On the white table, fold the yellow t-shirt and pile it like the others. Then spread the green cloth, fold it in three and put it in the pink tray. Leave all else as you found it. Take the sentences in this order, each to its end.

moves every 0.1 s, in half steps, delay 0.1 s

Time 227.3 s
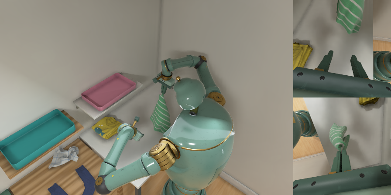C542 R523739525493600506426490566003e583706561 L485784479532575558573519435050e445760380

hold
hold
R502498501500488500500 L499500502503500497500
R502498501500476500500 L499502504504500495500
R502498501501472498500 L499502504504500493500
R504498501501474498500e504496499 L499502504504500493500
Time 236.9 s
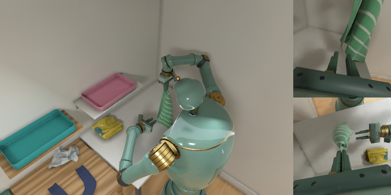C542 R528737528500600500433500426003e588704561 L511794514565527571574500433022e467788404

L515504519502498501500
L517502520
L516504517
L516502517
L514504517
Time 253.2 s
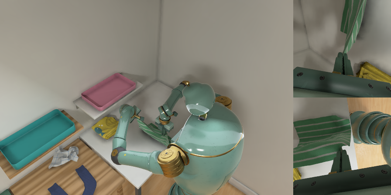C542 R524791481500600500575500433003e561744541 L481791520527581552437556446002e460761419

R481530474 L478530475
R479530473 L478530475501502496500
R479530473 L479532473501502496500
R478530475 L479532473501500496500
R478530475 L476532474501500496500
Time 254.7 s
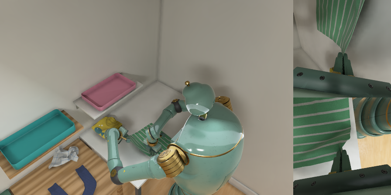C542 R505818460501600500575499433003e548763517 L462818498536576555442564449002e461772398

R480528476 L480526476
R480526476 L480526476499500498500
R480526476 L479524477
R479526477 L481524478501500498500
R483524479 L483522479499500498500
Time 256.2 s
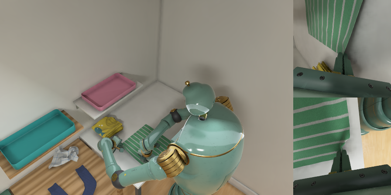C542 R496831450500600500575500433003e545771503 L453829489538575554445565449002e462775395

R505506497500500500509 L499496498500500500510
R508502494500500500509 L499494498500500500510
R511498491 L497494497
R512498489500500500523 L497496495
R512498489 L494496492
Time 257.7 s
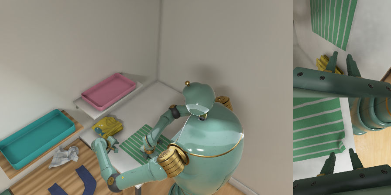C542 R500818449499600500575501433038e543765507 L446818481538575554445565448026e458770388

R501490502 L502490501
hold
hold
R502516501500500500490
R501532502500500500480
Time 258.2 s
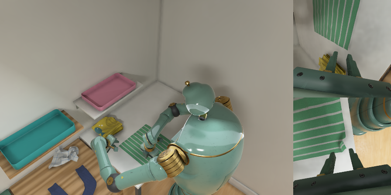C542 R500816450499600500575500433038e542763509 L446816481538575554445565448026e457769387

R501540504
R501538504500500500491
R501538502
R501536502
R499522502e510518493
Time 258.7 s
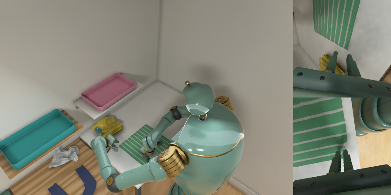C542 R501827451500600500575500433009e545769507 L446816481538575554445565448026e457769387

hold
hold
hold
R502500499
R503506497
R502508494
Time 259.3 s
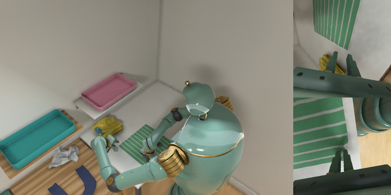C542 R501829451500600500575500433009e547771506 L446816481538575554445565448026e457769387

R502508494
R502510494
R502510494
R502508494500500500497
R503508497
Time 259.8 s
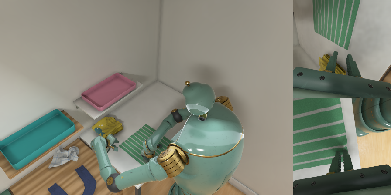C542 R501832450500600500574500433007e547772505 L446816481538575554445565448026e457769387

R502506499500500500508
R500504500
R500500500
hold
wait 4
R499476502500498500504
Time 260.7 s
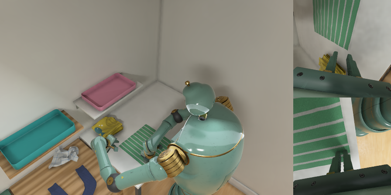C542 R501833449500600500574500433008e547773504 L446816481538575554445565448026e457769387

R500452506499502502505 L500498500500498500500
R499452510500514500500 L500498500496492499500
R501464513500528500500 L500500500492484500500
R499470518500534500500 L502498501490482499500
R499472527500536500504 L502498501490480497500
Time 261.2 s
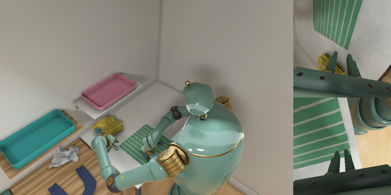C542 R501825451500600500570500428013e546768508 L446816481536576554447565445026e457768386

R499474531501536498500 L504498501490480497500
R501476534501534498500 L504496501490480499500
R502478538500534500500 L504496501488480499500
R503482540500536500503 L506496502488480499500
R500484542500536500500 L506496502490480499500
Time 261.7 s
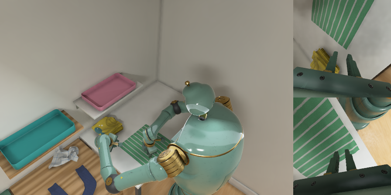C542 R501817460499600500539500408017e546763516 L447816482526581552462558428026e456767385

R501486540501534498500 L504498501490482497503
R501490540501534498500 L503498503490482497500
R502492538500534500500e516496523 L503498503490480499500
R500494537500534500500 L504500501490482499500
R500496537500536500504 L504498501490484497500
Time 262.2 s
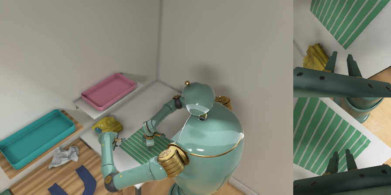C542 R501814471500600500507500400020e550759524 L448816482518586548477551417029e455765386

R500496537500536500500 L503498503492482498500
R501496540500536500500 L503500503492482500500
R501496540501536498500 L505500504490484499500
R502496538501536498500 L505500504490484497500
R501496540502536501500 L503500503490482497500
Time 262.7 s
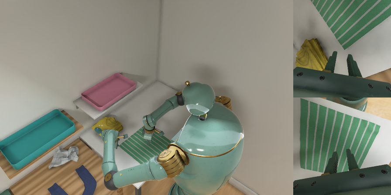C542 R501813482500600499473499404024e555757530 L448816483512590543492544411029e455764388

R501496540502534501500 L503498503492484500500
R500498542500536500503 L505498504492484500500
R501498540500536500500 L505500504490482497500
R501498540500536500500 L503500503490482497500
R501498540500536500500 L504500501490484499500
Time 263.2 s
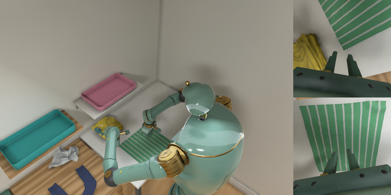C542 R501812492500600500445499417028e559754535 L449816484508592538506537407029e454763392

R500498537500536500500 L504500501490484499500
R500498535500536500500 L505498504492482500500
R498498535500536500500 L505500504492482498500
R499498533502536499503 L506500502490484497500
R497498530502534499500 L504500501492484500500
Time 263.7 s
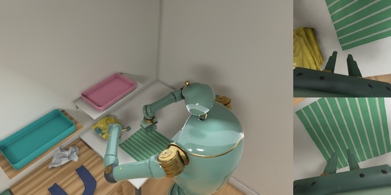C542 R501812503499600499418499443027e563752539 L450816485503595530524528407029e454762396

R497500530500534500500 L503498503492486500500
R497502530500534500500 L505500504492486498500
R499502531500534500500 L505500504492486498500
R497502530500534500500e511504505 L503500503492486500500
R496502528500534500500 L505500504492484500500
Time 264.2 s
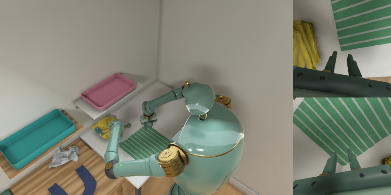C542 R500812512500600500404500473030e565750541 L451816486501597522537520409029e454761401

R498506529500534500500 L506502502492484498500
R498506529502534501500 L505502504492486498500
R497506526502534501500 L503502503492486500500
R497506526500534500500 L503502503492486500500
R497506526500534500500 L505504504492486498500
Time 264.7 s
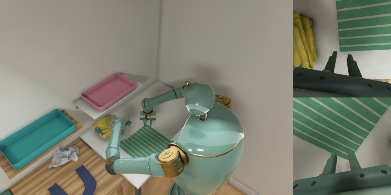C542 R499813519500600500400500502030e567751542 L452817487500599516549514414029e455760406

R497506524500534500500 L505504504492486498500
R495508524500534500500 L503504503492486500500
R496510522500534500500 L505504504492484500500
R496510520502534501500 L505504504492484498500
R496510520502534501500 L505504504494486498500
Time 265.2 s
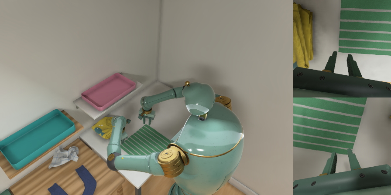C542 R498816526500600499407500537030e567751542 L453818488499600507562506422029e456759412

R497514518500532500500 L503508503494488500500
R497520516500530500500 L503512503494490500500
R497526516500530500500 L505516504494490498500
R496526513500528500500 L506518502496490499500
R498516508500516500500 L504512501
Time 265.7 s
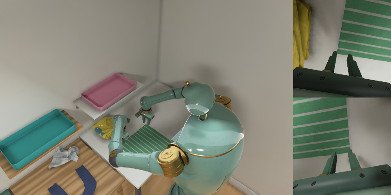C542 R497821531500600500423500563030e567752541 L454821489500600501570501429029e458760416

hold
hold
R500498500502500501500
hold
hold
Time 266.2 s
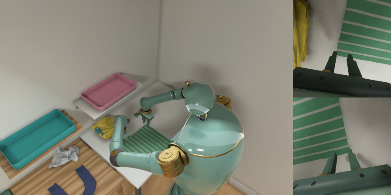C542 R496823533500600500427500569030e567753541 L454823489500600500572500431029e459760417

R502510499 L501510498
R504520499 L501522496498500499500
R504526501 L501528496
R502526501 L501526498
R502524499500502500500 L501526498
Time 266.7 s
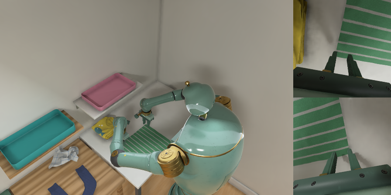C542 R497827533500600500427500569030e567755540 L454827489500600499572499431029e460762417

R504524499 L501524496
R502514501 L501514498
L498504499
hold
hold
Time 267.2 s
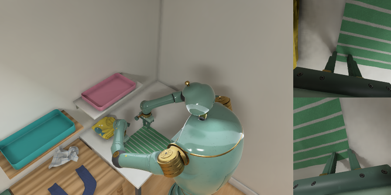C542 R497832533500600500428500569030e566758539 L454832488500600499572500431029e461764418

R502500501
R502502501 L502500499
R502504499 L502502499
R501504498 L500504500
R500504500 L500506500
R500504500 L501506498
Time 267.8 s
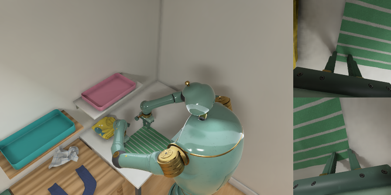C542 R497832533500600500428500569030e566758538 L454832488500600500572500431029e461764418

R501506498
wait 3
R500504500
hold
hold
R502504499
hold
hold
R501504498498500499496 L501506498500500500497
R502504499
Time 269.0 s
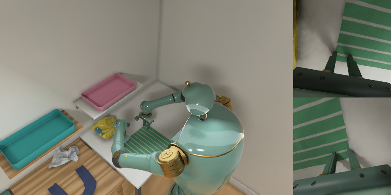C542 R497833533500600500428500569031e566758538 L454832488500600500572500431029e461764418

R503506497500500500496 L503504497498498499496
R506506495 L504504495
R506504495498500499496 L504506495500500500497
R506506495 L506506495
R506506495501500498496 L506506495500500500496
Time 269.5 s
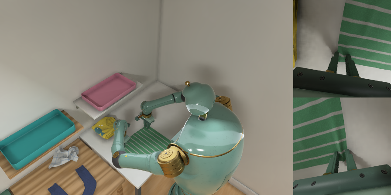C542 R497833532499600500428499569019e567758539 L455832488500600500572500431020e461765417

R506506495 L504506495
R506504495498500499497 L504506495499500498496
R506506495 L506506495
R506506495500500500494 L506506495500500500494
R508506494501500498494 L507506491500500500494
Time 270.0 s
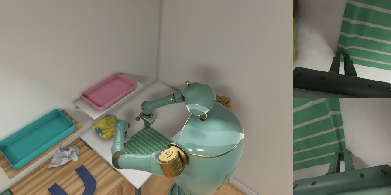C542 R498833532499600500428500570012e568758539 L455832487500600500572500431013e461765416

R509506492499500498495 L507506491500500500495
L504506493
R505504497 L504506495498500499500
hold
hold
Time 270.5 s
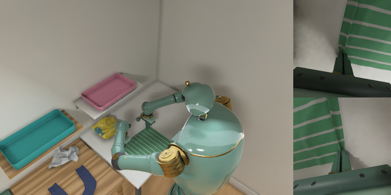C542 R499833531500600500428500570002e568758539 L457832486500600500572500431002e461765415

R502502499 L501502498
R502498499500500500500 L501498496
R504490499502500501500 L504490495502500501500
R507480496503500503500 L504482495503500503500
R508476494503500503500 L506476493503500503500
R508476494503498503500 L509476492503500503500
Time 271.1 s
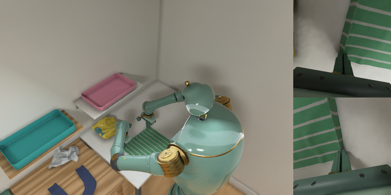C542 R500830530498600501428498570002e570757541 L457830485499600501572502431002e459765413

R508478494503500503500 L507478491503500503500
R509478492503500503500 L509478492503500505500
R511480491503500503500 L509478492
R511480491503500503500 L509480490501500502500
R511482491503500503500 L512482489503500503500
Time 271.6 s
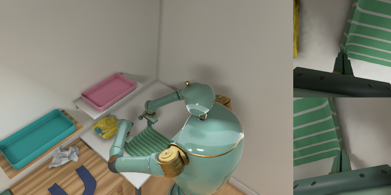C542 R502824528495600504428493569002e573755544 L460824483495600504572506431002e457763409

R511484491503500503500 L512484489503500503500
R513484489503500503500 L512484489503500503500
R514484487504500501500 L512484487503500503500
R514486487504500501500 L512488487503500503500
R514488487503500503500 L512490487503500505500
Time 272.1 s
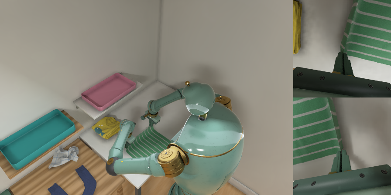C542 R505820525492599507428489569002e576753546 L462820480493599507572510431002e455761405

R514492487503498503500 L514490487503500505500
R514492487505498504500 L514490487503500503500
R516494488507500506500 L515494485507500506500
R517496486509500511500 L515496485510500509500
R515498485511500512500 L515498485511500512500
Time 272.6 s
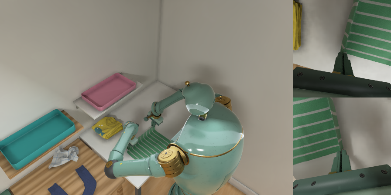C542 R509817521487598512429482568002e579752547 L466818477487598513571518432002e454761401

R514500487511500512500 L515500485511500512500
R514502487511500513500 L515502485513500512500
R517504486511500513500 L514502487513502512500
R517506486513498514500 L515504485513502512500
R514506487513498514500 L513506485511500512500
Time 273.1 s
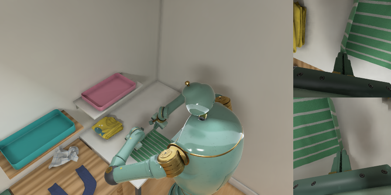C542 R513818518475594522432466565002e584754548 L470818473477594524568534435002e454764394

R514508487511500512500 L512510487511500513500
R513510489511500512500 L512510489513500514500
R512512489513500514500 L512512489513500512500
R512512489513500514500 L512512487513500512500
R512514489511500513500 L510514488513500512500
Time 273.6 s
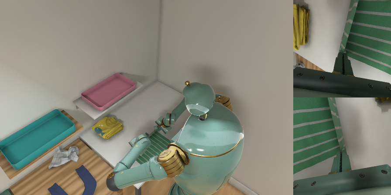C542 R516820515464588531436453560002e588760546 L473820470467588534564547439002e457768388

R511516491511500513500 L512516489513502512500
R510516493511500513500 L509516490511500512500
R510516493513498512500 L509516490511500512500
R509518492513500512500 L509518492513500512500
R509518492511500513500 L507518491513500514500
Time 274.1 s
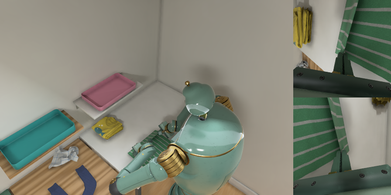C542 R519825512453578541443438553002e591766543 L476825467458579545557562446002e460773383

R508518494511500513500 L506518493513500512500
R507518496511500513500 L506518493511502512500
R503512497 L504512495508502509500
R501504498503498503500 L501504498503500503500
hold
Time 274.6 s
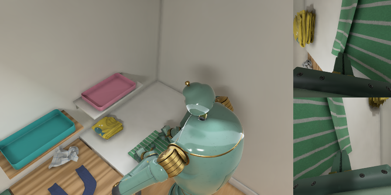C542 R520829511445570546449429548002e593772540 L478829466451570553550572452002e464777379

hold
hold
hold
R502496501500502500514 L500496500500500500514
R501494502 L500494500
R500494500499502498500 L501494498498500499500
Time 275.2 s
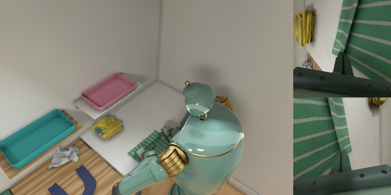C542 R520829511445570547449428548013e593772540 L477829466451570552551571452009e464777379

R501494498495502494508e493492504 L501494498497500497508
R501496496491500489500 L502496499490500491500
R504496495486500483508 L503498497484500483508
R505498497481502480500 L505498497481498480500
R503498497479502477506 L503496497477498479506
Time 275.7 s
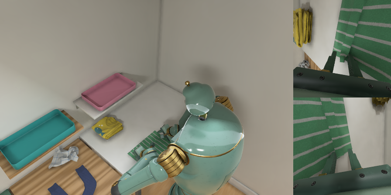C542 R521828510452577542445436553032e592769541 L478828466456577547555564447032e462775380

R502498499480502476500 L502498499475498478500
R501498498478500475504 L501500498477498479504e483480529
R500502500478500475500 L500502500478500477500
R500502500479500477500 L499502502479500477500
R500500500487500488500 L502500501487500486500
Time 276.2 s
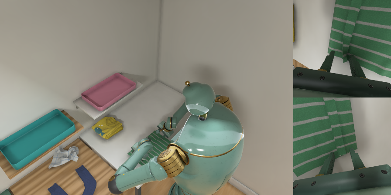C542 R521828510471592526433461564042e589763544 L478828465473592528566539436042e459771386

hold
hold
L500500500
R498500499499500498500 L500502500498500499500
R493504502493502488500e479488500 L504506499490500493500
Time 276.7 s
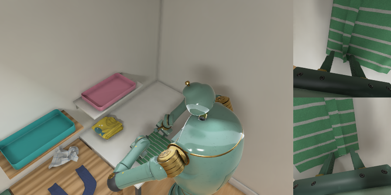C542 R521828510476595520432469566042e588762545 L478828465479595523569531434042e458769388

R486508504487502480500 L509508498479498486500
R491510504482500476500 L507510498476498481500
R501508498478500477500 L505510497478500477500
R506506495479500479500 L506506495479500477500
R506504495481500480500 L506504493481500480500
